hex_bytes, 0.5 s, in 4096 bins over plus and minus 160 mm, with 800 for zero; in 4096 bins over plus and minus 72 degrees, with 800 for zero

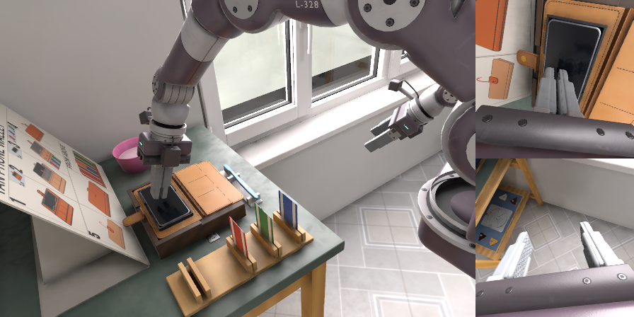R 318 509 784, -61 71 35, 49 -1 87, 69. L -217 422 534, -33 93 -20, 81 38 45, 6. Base. Camera 499, -7 56 83, 99 12 0

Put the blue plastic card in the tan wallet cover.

7FF7FD7FA80080080042552C99A35B80D79AAC59A2800800800
